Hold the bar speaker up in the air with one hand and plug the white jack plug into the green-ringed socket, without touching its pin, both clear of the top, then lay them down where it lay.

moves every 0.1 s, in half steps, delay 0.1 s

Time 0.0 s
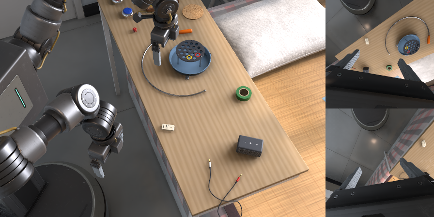C557 R456776382500600500538500592110e414693336 L494766477500600500538500592110e440680510

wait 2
L500498506498500500500
L503496516496502498500
L504494528494504496500
L503494536492508495500
L504494546490510495500
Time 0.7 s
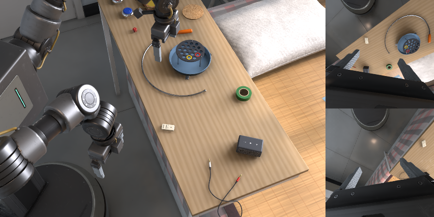C557 R456776382500600500538500592110e414693336 L495766481502600496540503591110e439680514

L504496554485510493500
L505500560483512491500
L503506564483516489500
L501514566481520489500
L499524564479522488500
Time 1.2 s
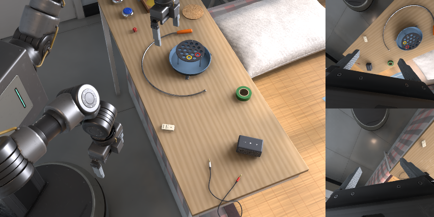C557 R456776382500600500538500592110e414693336 L496766496508598481552512585110e431687530

L499536560477526484500e466578581
L498548550475530482500e470592579
L499560538474534480500e479602570
L502572520474540478500e489610559
L506578502476542474500e498618548
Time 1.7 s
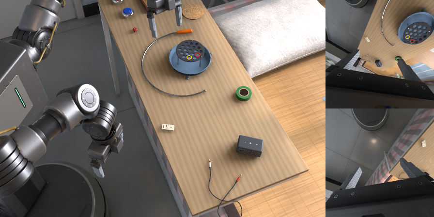C557 R456776382500600500538500592110e414693336 L496778510514589456575520563110e423709550

L513586483478542472500e511620533
L520586468482542471500e523616518
L527590456486540471500e536616503
L534586443490540469500e547608490
L536582427494542468500e556600478
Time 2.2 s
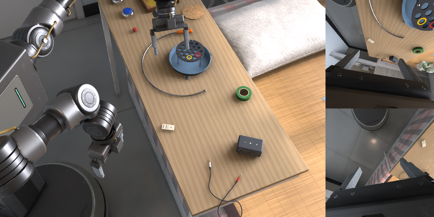C557 R456776382500600500538500592110e414693336 L501801503513575435596506526110e427740557

L539576409495546466500e565586463
L540564395499550464500e574570450
L541550384503552462500e582554439
L539540379505554461500e585540429
L539528383509554459500e584520425
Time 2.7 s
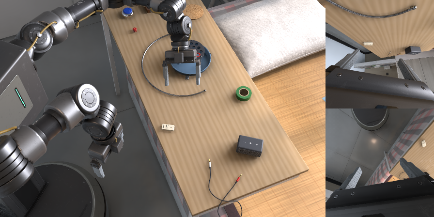C557 R456776382500600500538500592110e414693336 L510817480506570429597478487110e445761546

L542520400517550461500e578504422
L550516422525542462500e570488422
L560514443533536459500e566474425
L575512454538536453500e562468421
L586508451544542446500e563464409
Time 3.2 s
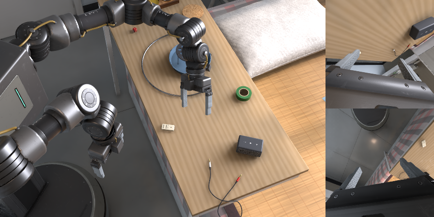C557 R456776382500600500538500592110e414693336 L524824454505582443564454439110e465761525

L592502445546546444500e555464403
L592494443544546444500e545470406
L586486447542544447500e535470415
L577478454540540451500e524470426
L567470461537534457500e521472434
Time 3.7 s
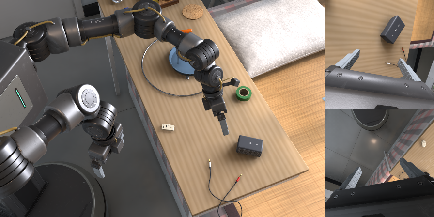C557 R456776382500600500538500592110e414693336 L548822440531590470509466406110e479752501

L559466463533528461500e516476443
L550466470528522468500e512478451
L540470475524518474500
L531474482519514480500
L521480486513510485500
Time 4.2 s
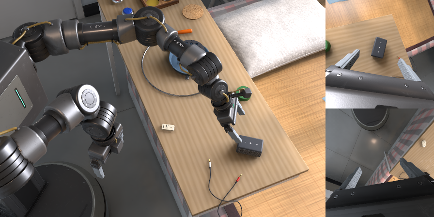C557 R456776382500600500538500592110e414694336 L560815432551585484482492402110e482746486

L512490495507506491500
hold
hold
hold
R502502504502504504500 L500510498500500500497
R505506508502510506500e505502514 L502522498500500500491
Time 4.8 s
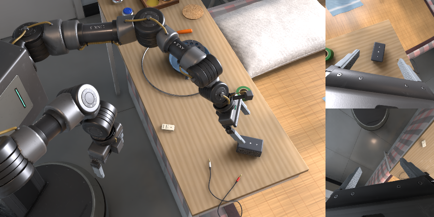C557 R456776382500600500538500592110e414693336 L563812430556582486476500403110e482744483

R511512513503520512500e508504525 L508542497
R516516521505526516497e513512533 L510558497500500500492
R520520525508530519500e520526530 L512570497
R520520525510530519495e524532528 L512570497500500498495
R520520525510532519500e522530530 L512568495
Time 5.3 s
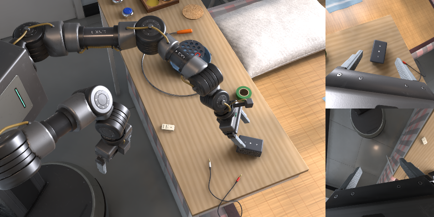C557 R459779386489599505554502584107e417697342 L565824429555582486476500403093e483751479

R518518525508532519500e520532531 L512562495
R518518527508530519500e522538530 L514552495500502500500
R520518525508530519497e522540528 L516542497
R522520524508532519500e520540529 L512530497
R522518526510532519500e518538523 L506518498500500500460
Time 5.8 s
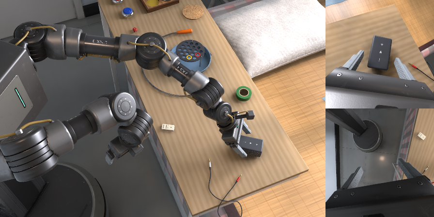C557 R464784392475595517574507567102e423706351 L569838428556582486475500403088e482762471

R520518527510530519500e516538519 L504506500500500498460
R520518527508530519500e515540517 L500500500500500498460
R520518527508530519500e515542513 L498500500500500500460
R520516525507530517497e515540507 L500498500500500500460
R515512517507522513500e510532501 L500500498500500500490
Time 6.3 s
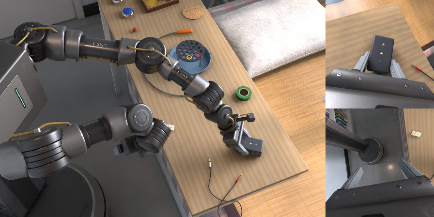C557 R470789400464587534588520543102e427716356 L570842428556582486475500403055e482764470

R511508511505514508500e506520500 L500500498500500500490
R504504506502508504500 L500500500500500500490
hold
hold
hold
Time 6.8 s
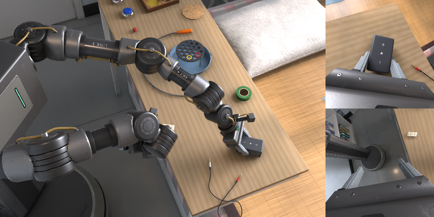C557 R473791403463583541591525532099e429721357 L570842428556582486475500403055e482764469

hold
hold
R502500502502502500500 L500492500
R504502506506506500500 L500480500
R507504510510510499500 L498464498
R509506511516514501497 L496452498498502500500
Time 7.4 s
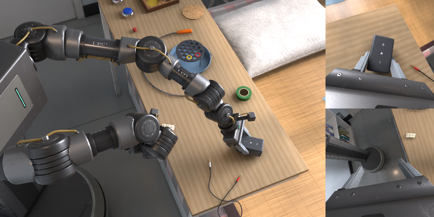C557 R474791403464582544592524530099e429722355 L570839428556582486475500403055e482762470

R511510515520520500500 L490448501492508501500
R514510519522522500500 L484452501488516501500
R516510519522522500500 L478464502482522501500
R518510519522522500500 L474472500478526500500
R518508519524524500500 L468478502476530500500
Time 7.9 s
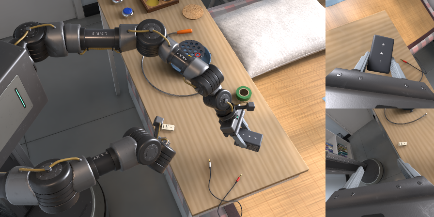C557 R477794408474572564596520517096e431731342 L566828428553580471464490407055e482756482

R518508519524524500497 L466478503476530500500
R515508515524524500500 L466478503474530500500
R515508515524522500500 L466478503474530502500
R517508517524522500500 L464478503474530502500
R517510517522522502497 L464478503476530500500
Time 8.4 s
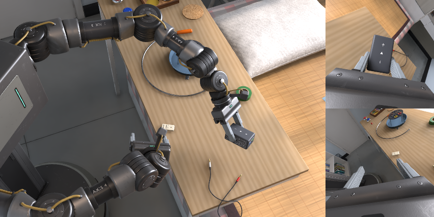C557 R482796412489557582598518501093e430748327 L558823429540571442441471424055e478757500

R517510515522524502500 L464476505474532500500
R517508515524524500500 L464476505474532500500
R517508515524522500500 L464478507476530500500
R517508515522522500500 L464476505476530500500
R517508515522524500500 L464476507474530502500
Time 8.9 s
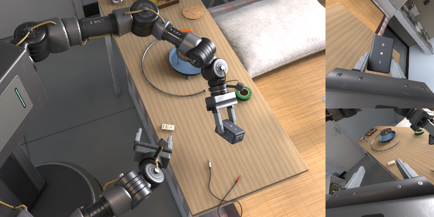C557 R486799416505540591597520486090e426766320 L549818430522557421425458449055e475760509

R517508515524524500496 L464476507474530502500
R519508513524522500500 L464476507476530500500
R517508513524522500500 L462478505476530500500
R517508511524524500500 L458480507476530500500
R517508511522524500500 L454484508476530502500
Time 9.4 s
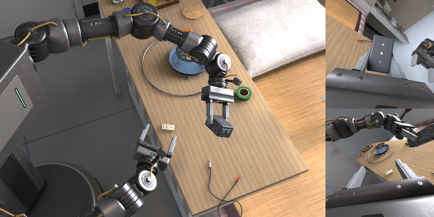C557 R492801420526519595592526469086e420784319 L539811432495536407415449485055e474763509

R517508511522522500500 L448488506476530502500
R517508513524522500497 L442494505476528502500
R517510513524524500500 L438498503474528500500
R517508511522524500500 L434502505474530500500
R517508509522522500500 L432502505476530500500
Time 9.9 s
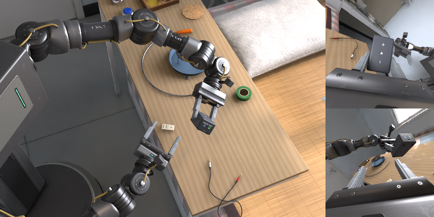C557 R497803423546500589584534457083e413800324 L524809434470514406416449519055e474768507

R517508509522522500497 L434502505478528502500
R517508507520522500500 L440502505478526502500
R512508505518520501500 L448502504480524502500
R508504505514514499500 L462500503486518501500
R506502504510508499500 L476500502492512501500
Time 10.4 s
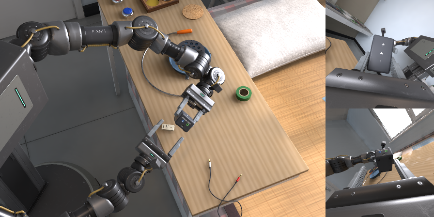C557 R501806425562485577575543449080e407812333 L509810436448497414425454547055e473775506

L488500501
L496500500498502500500
hold
hold
R502500504500502500500
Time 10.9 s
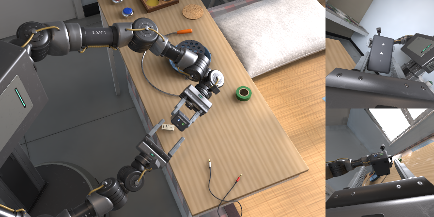C557 R502806425563482576574544449080e405814336 L507810436445494417427455551055e473777505

R509498511
R516496523
R522494528502500500500
R522494528
R520494527
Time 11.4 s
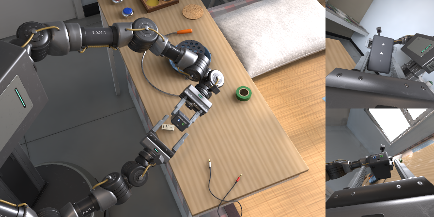C557 R505805429564482575573544449080e408813341 L507810436445494417427455551055e473777505

R514496519
R509498511
R504498506
hold
hold
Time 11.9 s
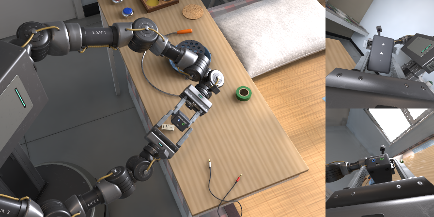C557 R509804434564482575573545449080e411810347 L507810436445494417427455551055e473777505

R498498498500500500460
R498498498500500500460
R500500500500500500460
hold
R500500500500500500460
R498498500500500500490
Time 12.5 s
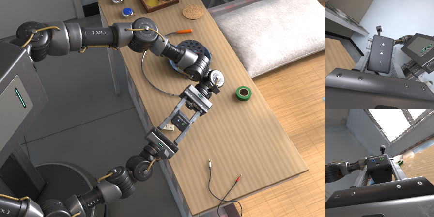C557 R509804434564482575573545449055e411810347 L507810436445494417427455551055e473777505

R498498500500500500490
R498498500500500500490
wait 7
L500500498500498500510
L500500498500498500505
hold
hold
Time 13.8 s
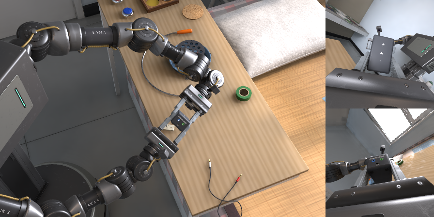C557 R509804434564482575573545449055e411810347 L507810436445494416427455551057e472777505

L498498500500500500512
hold
hold
hold
L500500500500500500507
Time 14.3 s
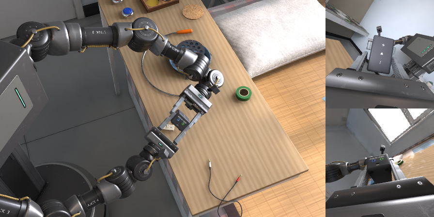C557 R509804434564482575573545448055e411810347 L507810436446494416426455551072e472777505

L502500506
L509502515
L521502532
L532502546502500500500
L538504545506500496500
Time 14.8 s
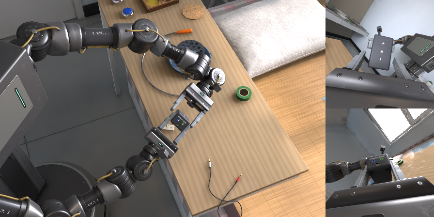C557 R509804434564482575573545448055e411810347 L509811440446494416426455551079e473777504

L538504529511500493493
L537502505519498488500
L535500483527498484486
L532500473531498482500
L534502471533496481494
